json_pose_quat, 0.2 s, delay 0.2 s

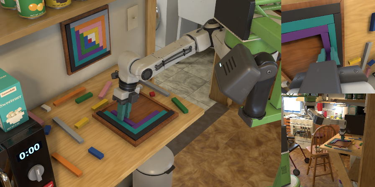R 588 -335 1029, 19 9 -98, 87 44 21, 19. Base. Camera 878 679 1921, -27 -75 -60, -94 33 0
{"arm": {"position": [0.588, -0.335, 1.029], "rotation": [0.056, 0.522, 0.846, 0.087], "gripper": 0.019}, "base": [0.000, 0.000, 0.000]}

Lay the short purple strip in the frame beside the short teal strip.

{"arm": {"position": [0.587, -0.336, 1.028], "rotation": [0.055, 0.521, 0.847, 0.088], "gripper": 0.030}}
